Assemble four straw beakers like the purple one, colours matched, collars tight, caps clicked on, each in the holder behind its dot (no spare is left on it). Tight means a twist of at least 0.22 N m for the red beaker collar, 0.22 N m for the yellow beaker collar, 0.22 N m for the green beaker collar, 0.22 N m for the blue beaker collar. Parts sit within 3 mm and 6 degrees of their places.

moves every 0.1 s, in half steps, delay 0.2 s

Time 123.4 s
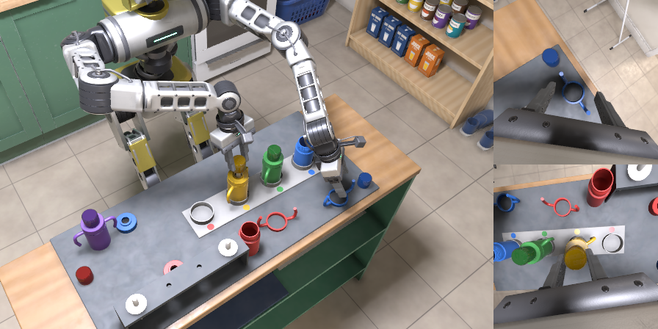C552 R503753450517597483428500431037e424689448 L578774452545589492482500402074e536707524

R500508500493502495500 L499510498
R498516501486502488500 L499522498
R497520502479500483500 L499540498
R497522502480500480500 L500554500
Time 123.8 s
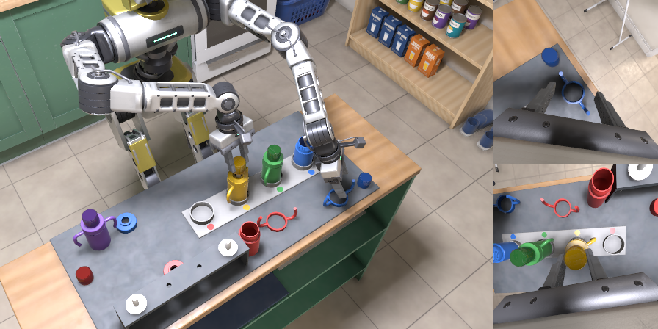C552 R503755450519596479427500431037e423689448 L578776452545589492482500402074e536707524

R497520502485500484500 L500560500
R498514501490500490500 L500552500
R503506498 L499534498
R506502495498500501500 L500518500
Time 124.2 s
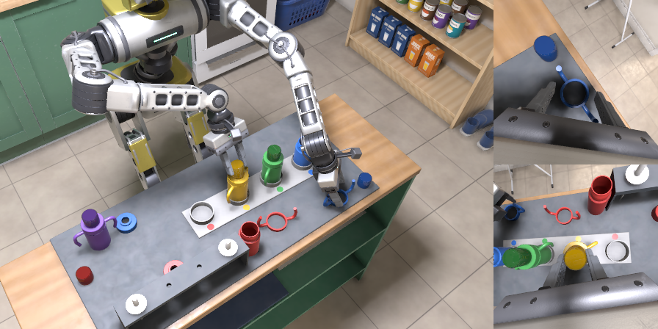C552 R503759451530590468428500431037e420688447 L578786452545589492482500402074e534714522

R504504492494502512500
R499504493492502522500 L502502499500502500460
R501502494510500520500 L502500499500502500460
R500504497531500514500 L500500500500500500460
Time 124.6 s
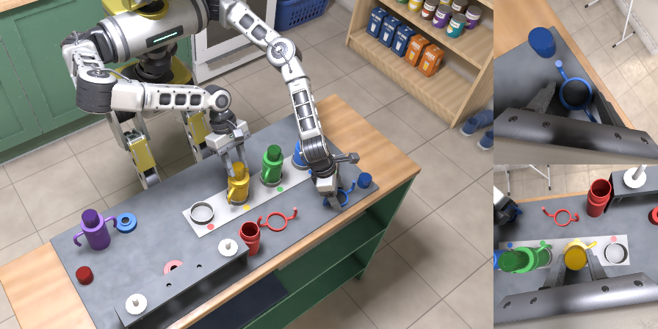C552 R503760449527589464427494432037e423688448 L578791452545589492481500402073e533718521

R499508498532500508500 L499500498500500500490
R501508502521500504500 L500500500500500500490
R502512503 L500500500500500500490
R500518500e506504501 L500496500
